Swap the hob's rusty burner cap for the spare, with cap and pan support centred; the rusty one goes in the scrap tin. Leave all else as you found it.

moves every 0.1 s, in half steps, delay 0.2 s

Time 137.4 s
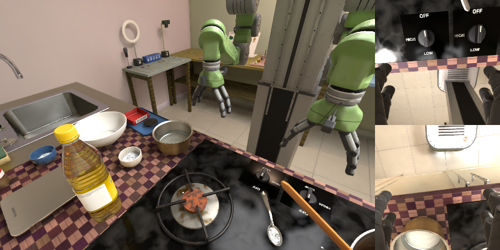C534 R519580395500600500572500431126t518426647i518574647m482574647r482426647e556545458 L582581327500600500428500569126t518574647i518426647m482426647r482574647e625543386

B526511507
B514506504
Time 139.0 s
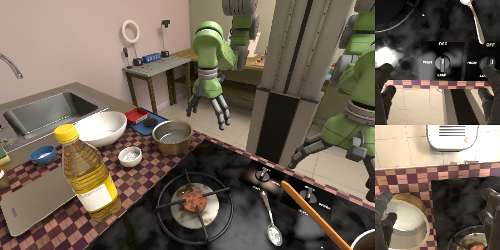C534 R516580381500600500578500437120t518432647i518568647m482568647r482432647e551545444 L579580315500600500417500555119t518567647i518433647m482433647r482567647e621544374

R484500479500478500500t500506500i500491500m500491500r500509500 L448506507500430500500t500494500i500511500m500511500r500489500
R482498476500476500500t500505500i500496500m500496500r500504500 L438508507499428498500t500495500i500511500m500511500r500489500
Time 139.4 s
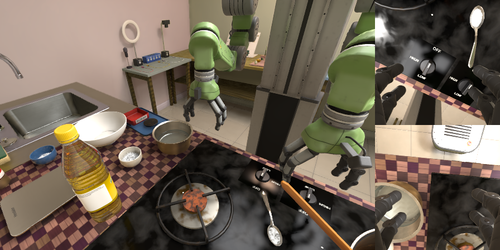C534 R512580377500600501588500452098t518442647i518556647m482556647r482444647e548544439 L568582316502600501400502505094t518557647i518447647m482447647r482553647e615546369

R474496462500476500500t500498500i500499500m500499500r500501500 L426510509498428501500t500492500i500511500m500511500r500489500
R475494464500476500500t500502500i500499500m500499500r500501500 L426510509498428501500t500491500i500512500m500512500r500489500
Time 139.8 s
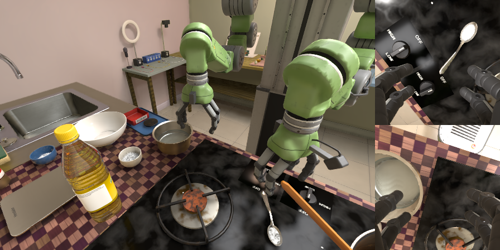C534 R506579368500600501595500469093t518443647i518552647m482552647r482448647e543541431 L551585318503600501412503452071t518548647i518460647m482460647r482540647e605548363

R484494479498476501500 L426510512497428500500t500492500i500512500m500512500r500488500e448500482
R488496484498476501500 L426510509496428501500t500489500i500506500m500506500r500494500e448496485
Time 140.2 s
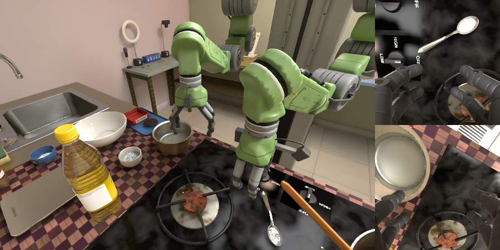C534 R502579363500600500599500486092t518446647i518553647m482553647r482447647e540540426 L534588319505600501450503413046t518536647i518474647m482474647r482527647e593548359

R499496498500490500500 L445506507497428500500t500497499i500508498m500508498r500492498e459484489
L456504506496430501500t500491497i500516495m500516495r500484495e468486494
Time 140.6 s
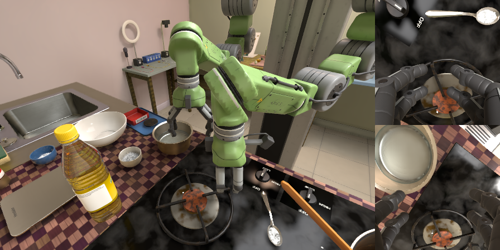C534 R501578362500600500600500494092t518446647i518554647m482554647r482446647e539539425 L521589321506600501502501400026t518525646i518483645m482483645r482517645e583545356

L494500502498472501500
L501500502500490500500r500503501
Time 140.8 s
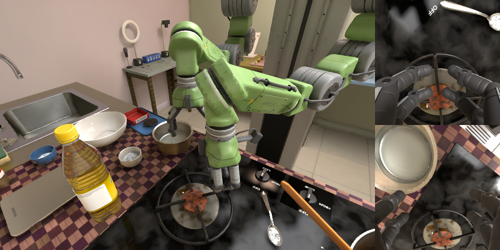C534 R501578362500600500600500494092t518446647i518554647m482554647r482446647e539539425 L519590321505600501521500402026t518522646i518481646m482481646r482520646e581546356

hold
L503498500
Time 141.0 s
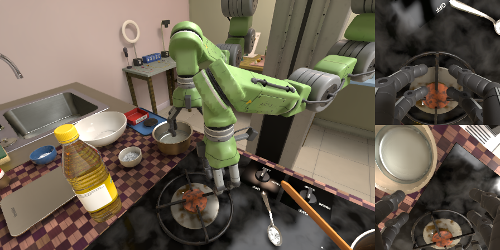C534 R501578362500600500600500494092t518446647i518554647m482554647r482446647e539539425 L518590321506600502526500403029t518523647i518478646m482478646r482523646e581546356

hold
hold
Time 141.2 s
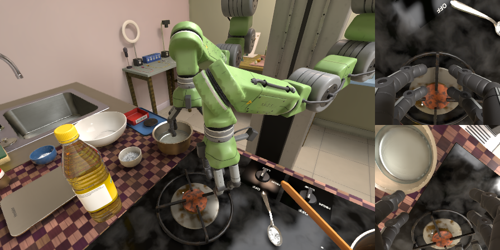C534 R501578362500600500600500494092t518446647i518554647m482554647r482446647e539539425 L519590321506600502526500403029t518523647i518477646m482477646r482523647e581546356

hold
R504498502 L504496502
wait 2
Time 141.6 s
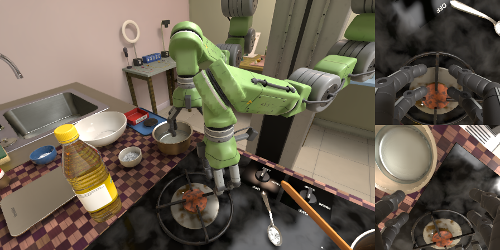C534 R502578362500600500600500494092t518446647i518554647m482554647r482446647e540539425 L519590321505600502526500403029t518523647i518477646m482477646r482523647e581546356

hold
L507512502t500495500i500505500m500505500r500495500
L511526504498502501500
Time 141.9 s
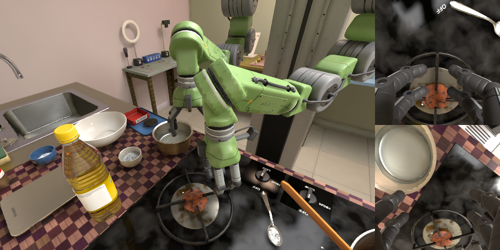C534 R502578362500600500600500494092t518446647i518554647m482554647r482446647e540539425 L519589321505600502526500403029t518523647i518477646m482477646r482523647e581546356

L512538506t500494500i500505500m500505500r500495500
L511542504t500495500i500505500m500505500r500495500
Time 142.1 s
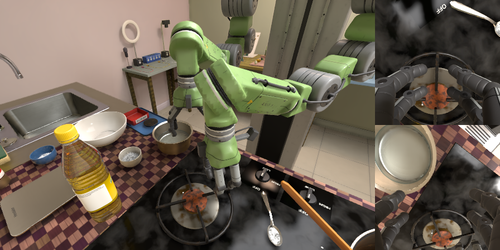C534 R502578362500600500600500494092t518446647i518554647m482554647r482446647e540539425 L519592321505600502525500403025t518520647i518479647m482479647r482521647e583548356

L508538504t500495500i500505500m500505500r500495500
L505532504t500495500i500505500m500505500r500495500
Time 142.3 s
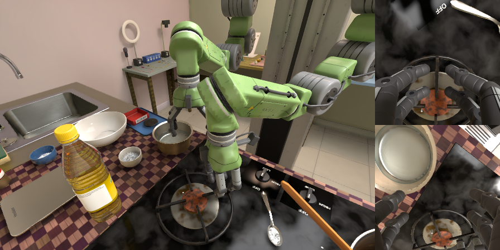C534 R502578362500600500600500494092t518446647i518554647m482554647r482446647e540539425 L520596322505600501525500403018t518517647i518482646m482482646r482518647e584551357

L504524502t500495500i500505500m500505500r500494500
L503514500t500495500i500505500m500505500r500494500
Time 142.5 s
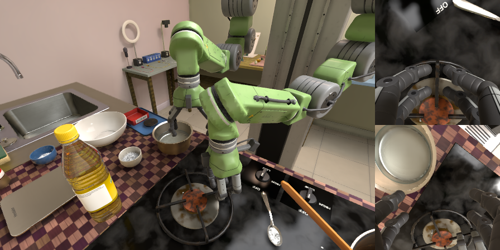C534 R502578362500600500600500494092t518446647i518554647m482554647r482446647e540539425 L521600322505600501525500403012t518513647i518485647m482485647r482515647e585553358

L501506502t500495500i500505500m500505500r500494500
Li500502500m500505500r500494500
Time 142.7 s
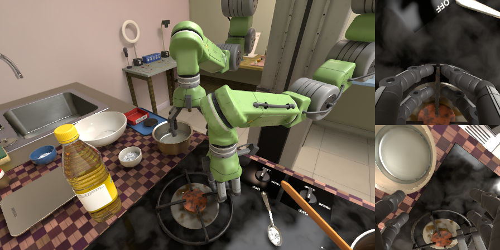C534 R502578362500600500600500494092t518446647i518554647m482554647r482446647e540539425 L521603322505600501525500403006t518510647i518488647m482488647r482511647e585554358

Lt500500499i500500499m500505500
Lt500494497i500509496m500507497r500493496
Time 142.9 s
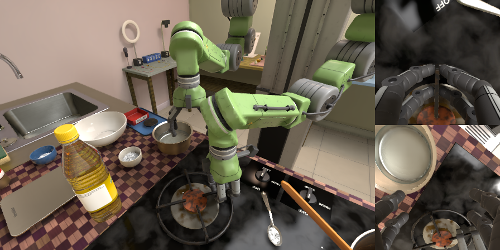C534 R502578362500600500600500494092t518446647i518554647m482554647r482446647e540539425 L521603322505600501525500403003t518508647i518489647m482491647r482508647e585554358

Lt500484492i500523489m500519489r500481489
L503498500t500476487i500533481m500529481r500471481
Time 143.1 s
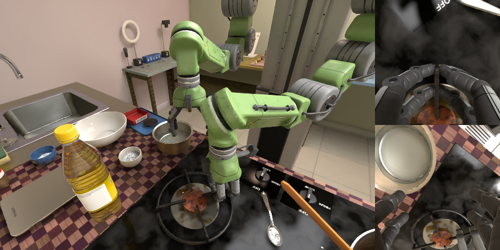C534 R502578362500600500600500494092t518446647i518554647m482554647r482446647e540539425 L521603322505600501525500403004t518509647i518489647m482492647r482506647e585554358

Lt500475485i500535478m500529480r500471480
Lt500476486i500534479m500529481r500470479
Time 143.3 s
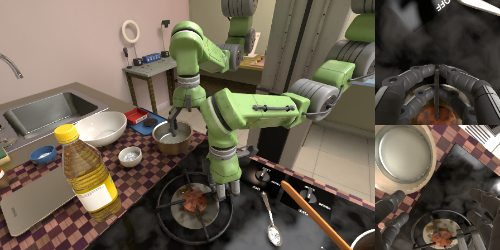C534 R502578362500600500600500494092t518446647i518554647m482554647r482446647e540539425 L521604322505600501525500403000t518507646i518491646m482497644r482502645e585554358

Lm500528481r500471480
hold
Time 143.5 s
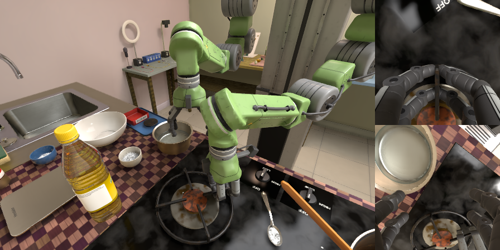C534 R502578362500600500600500494092t518446647i518554647m482554647r482446647e540539425 L521604322505600501525500403000t519506646i518491646m482496644r482503645e585554358

L501494502
L501484502
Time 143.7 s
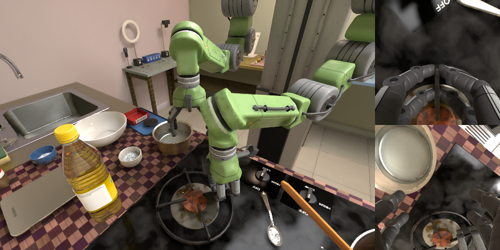C534 R502578362500600500600500494092t518446647i518554647m482554647r482446647e540539425 L521604322505600501525500403000t519506646i518491646m482496644r482503645e585554358

L503472500
L511454501
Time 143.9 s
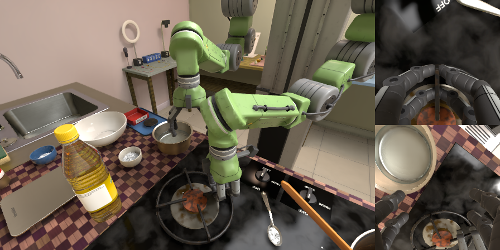C534 R502578362500600500600500494092t518446647i518554647m482554647r482446647e540539425 L521603322505600501525500403000t519506646i518491646m482496645r482504645e585554358

R503498500 L527442502
R503500490 L557452502
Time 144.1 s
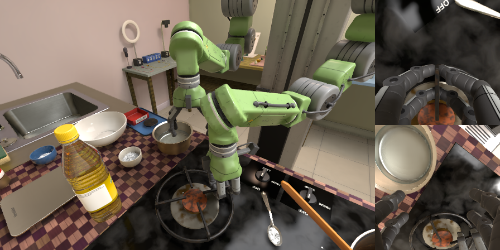C534 R502578362500600500600500494092t518446647i518554647m482554647r482446647e540539425 L522599322505600501525500403000t519506646i518491646m482496644r482503645e585552358

R503502478 L585470503
R504506456500498500500 L601486503
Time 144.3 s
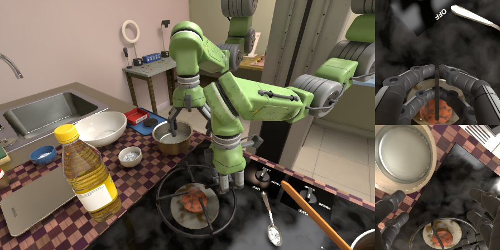C534 R502578362500600500600500494092t518446647i518554647m482554647r482446647e539539424 L525593322505600501525500403000t519506646i518491646m482496645r482504645e589550359

R504510436 L605496503
R502518420e480500437 L605500503
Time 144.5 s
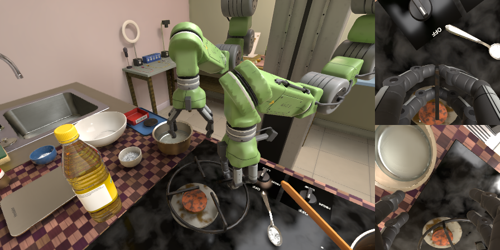C534 R502579358501600500600499494092t518446647i518554647m482554647r482446647e538539421 L535591323504600501525500403000t519506646i518491646m482495645r482504646e597551362

R501524409e481500429 L604500504
R501530406498498501500e481506426 L602500505e574480544
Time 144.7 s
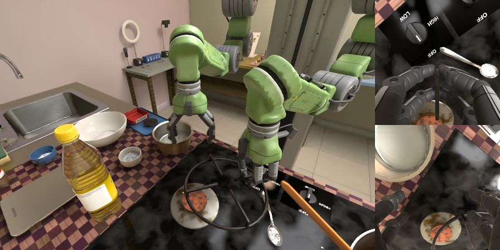C534 R502580350501600501600499495092t518446647i518554647m482554647r482446647e535539414 L547590323504600501525500403000t519506646i518491646m482496645r482504645e606551366

R502536410e484504429 L602500505e571478547
R503536425 L592500505e554486541
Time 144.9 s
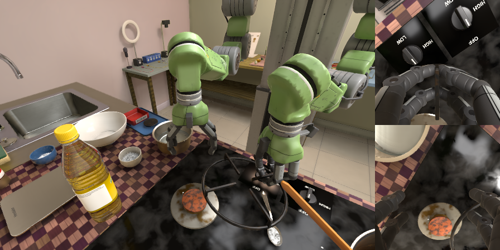C534 R502584340501600501600499495092t518446647i518554647m482554647r482446647e533539405 L558591323504600501525500403000t519506646i518491646m482495645r482504646e614550370

R502536440 L578500506
R501528459 L556498505
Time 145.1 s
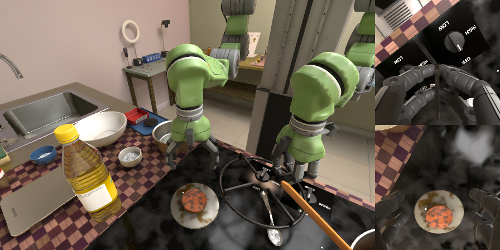C534 R502588330501600502600499496092t518446647i518554647m482554647r482446647e532539398 L568591323504600501525500403000t519506646i518491646m482495645r482505646e621548375

R502518476496498501500 L535500503
R500510490 L516500505
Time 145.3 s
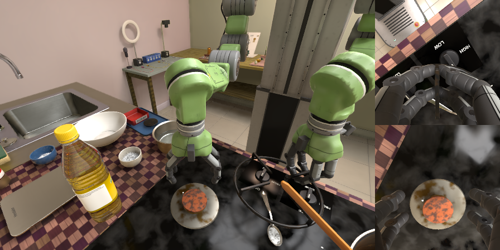C534 R502592324501600502600499496092t518446647i518554647m482554647r482446647e531539394 L576590324504600501525500403000t519506646i518491646m482495645r482505646e624548379

L505498504
hold
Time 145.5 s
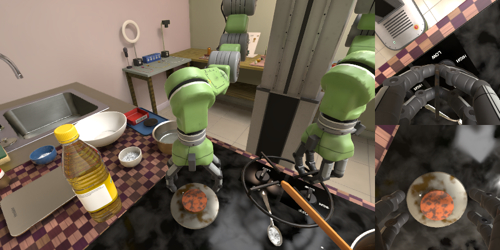C534 R502594322500600501600500497092t518446647i518554647m482554647r482446647e531539393 L579591324505600501525500403000t519506646i518491646m482495645r482505646e625548380

hold
hold
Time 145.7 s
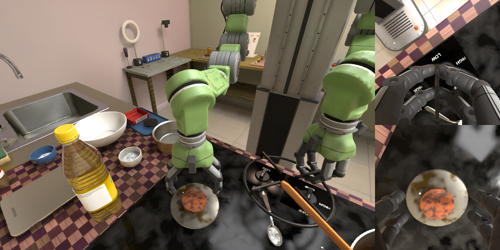C534 R502594322500600500600500497092t518446647i518554647m482554647r482446647e531539393 L579591324505600501525500403000t519506646i518491646m482495645r482505646e625548379

hold
L500498503
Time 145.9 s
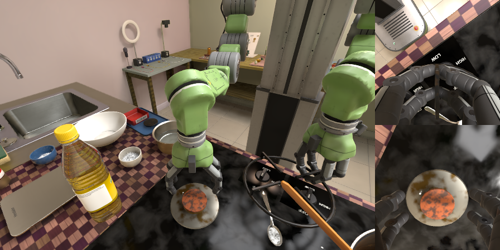C534 R502594322500600500600500497092t518446647i518554647m482554647r482446647e531540393 L579591324505600501525500403000t519506646i518491646m482495645r482505646e625548379

R500498503
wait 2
L500498503500500503500
hold
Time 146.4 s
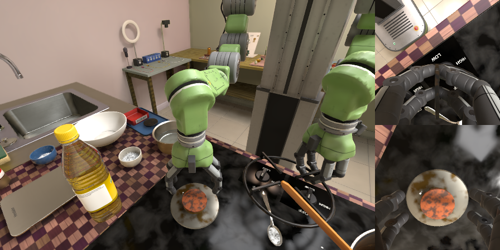C534 R502594322500600500600500497092t518446647i518554647m482554647r482446647e531540393 L579591324505600501525500403000t519506646i518491646m482495645r482505646e625548379

R500504503
R500512503
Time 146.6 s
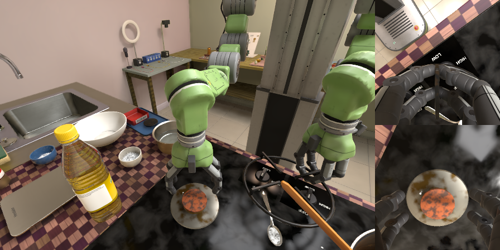C534 R502594322500600500600500497092t518446647i518554647m482554647r482446647e531540393 L579591324505600501525500403000t519506646i518491646m482495645r482505646e625548380

R500520500500502500500
R500526500
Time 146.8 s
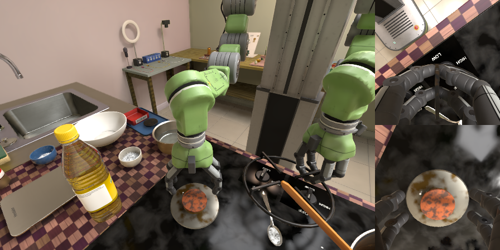C534 R502595322500600500600500497092t518446647i518554647m482554647r482446647e531540393 L579591324504600501525500403000t519506646i518491646m482495645r482505646e625548380

R500528500
R501524502
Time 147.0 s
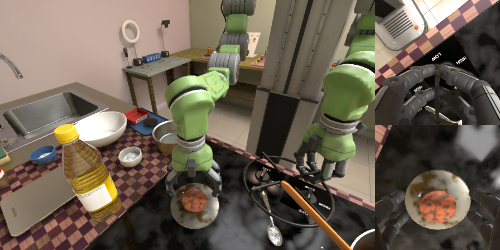C534 R502598321500600500600500496092t518446647i518554647m482554647r482446647e531541393 L579591324505600501525500403000t519506646i518491646m482495645r482505646e625548380

R500518503
R500512503
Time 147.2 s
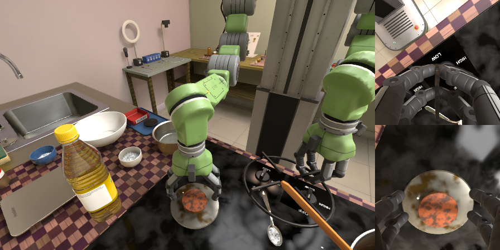C534 R502601321500600500600500496092t518446647i518554647m482554647r482446647e531542393 L579591324505600501525500403000t519506646i518491646m482495645r482505646e625548380

hold
R501500502
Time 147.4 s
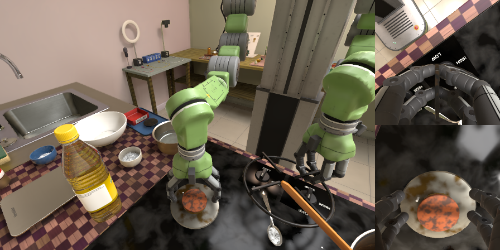C534 R502603321500600500600500496092t518446647i518554647m482554647r482446647e531543393 L579591324505600501525500403000t519506646i518491646m482495645r482505646e625548380

hold
hold
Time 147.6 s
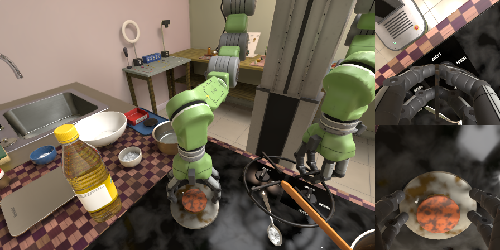C534 R502603321500600500600500496092t518446647i518554647m482554647r482446647e531543393 L579591324505600501525500403000t519506646i518491646m482495645r482505646e625548380

R500498503
Rt500499502i500503501m500486501r500514501
Rt500492500i500511499
Rt500490499i500512498m500486500r500514500
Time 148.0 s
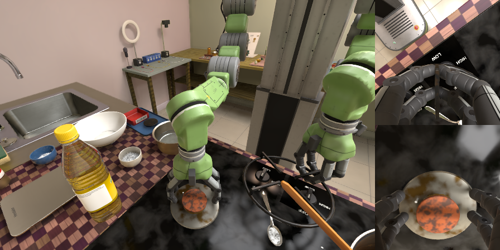C534 R502603321500600500600500496092t518446647i518554647m482553647r482447647e531543393 L579591324505600501525500403000t519506646i518491646m482495645r482505646e625548380

Rt500489498i500511498m500486499r500514499
Rt500491499i500508499m500486499r500513499
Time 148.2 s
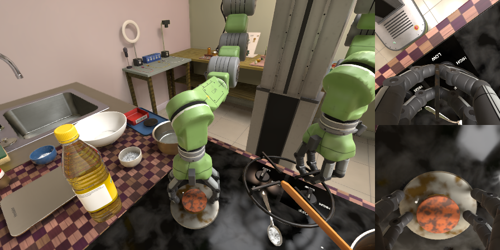C534 R502603321500600500600500496104t518441648i518560647m482542648r482458648e531543393 L579591324505600501525500403000t519506646i518491646m482495645r482505646e625548380

Rt500493499i500506499m500486498r500514498
Rt500493499i500506499
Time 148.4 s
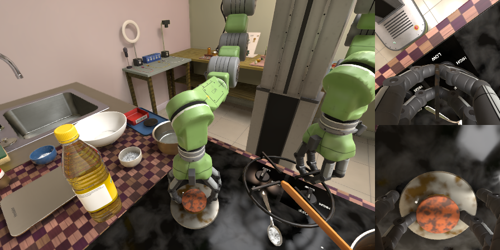C534 R502603321500600500600500496117t518434647i518567646m482539648r482461648e531543393 L579591324505600501525500403000t519506646i518491646m482495645r482505646e625548380

Rt500493498i500506498r500514498
Rt500493498i500506498
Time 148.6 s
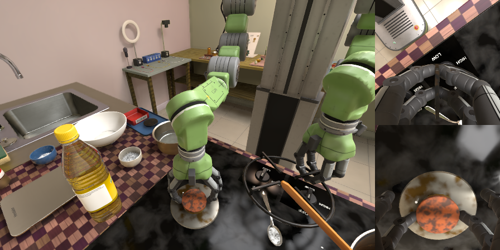C534 R502603321500600500600500496125t518429646i518571645m482539648r482461648e531543393 L579591324505600501525500403000t519506646i518491646m482495645r482505646e625548380

Rt500493498i500505499
Rt500494498
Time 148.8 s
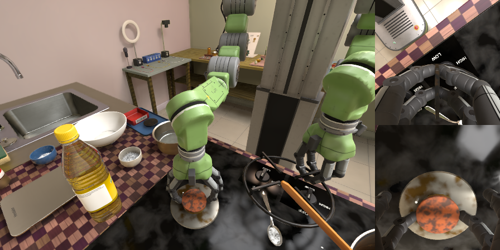C534 R502603321500600500600500496126t518424645i518574644m482539648r482461648e531543393 L579591324505600501525500403000t519506646i518491646m482495645r482505646e625548380

hold
hold
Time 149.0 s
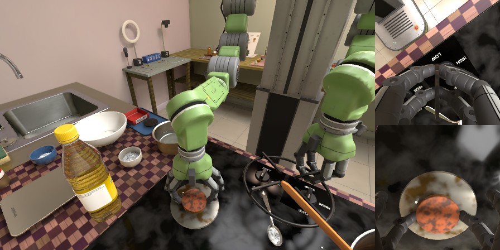C534 R502603321500600500600500496126t518420643i518578643m482539648r482461648e531543393 L579591324505600501525500403000t519506646i518491646m482495645r482505646e625548380

R501484504
R499470506
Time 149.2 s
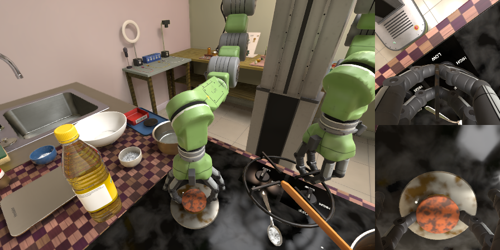C534 R502603321500600500600500496126t518418643i518579643m482539648r482461648e531543393 L579591324505600501525500403000t519506646i518491646m482495645r482505646e625548380

R494454515
R486444531
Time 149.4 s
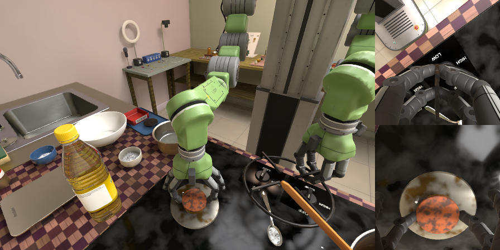C534 R502601321500600500600500496126t518417643i518579643m482539648r482461648e531542393 L579591324505600501525500403000t519506646i518491646m482495645r482505646e625548380

R474454558
R460472583 L501498504
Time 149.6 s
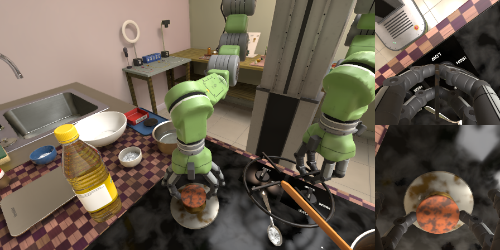C534 R501596323500600500600500496126t518417643i518579643m482539648r482461648e530541395 L579591324505600501525500403000t519506646i518491646m482495645r482505646e625548380

R453478594
R451474593
